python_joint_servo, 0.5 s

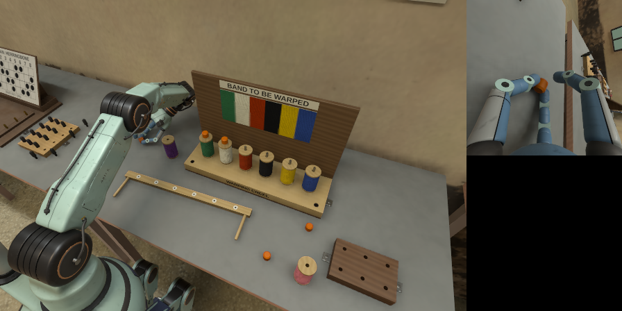R joints -7 55 56 35 107 -84, 447 197 26, -72 48 -50, 27 86 43, 26, tips 0 -16 146, 22 13 146, -18 11 148. Torso joints 192. Base. Camera -62 -487 753, 59 31 -75, 43 -90 -4
arm.servo_j([-0.117, 0.966, 0.984, 0.605, 1.859, -1.472])
arm.gripper.move(0.026)
arm.move_thumb(0.000, -0.016, 0.146)
arm.move_index(0.022, 0.013, 0.146)
arm.move_middle(-0.018, 0.011, 0.148)
torso.move(0.192)
base.move(0.000, 0.000, 0.000)

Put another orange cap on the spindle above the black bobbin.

arm.servo_j([-0.185, 0.722, 1.270, 0.427, 1.501, -1.467])
arm.gripper.move(0.011)
arm.move_thumb(0.000, -0.010, 0.144)
arm.move_middle(-0.012, 0.002, 0.145)
